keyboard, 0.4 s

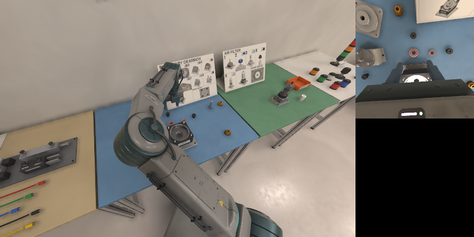R -35 518 526, -5 99 12, 92 -1 39, 60. Base. Head 26 50. Camera 690, 0 77 64, 100 0 0

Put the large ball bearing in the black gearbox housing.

> a2 f73 w1
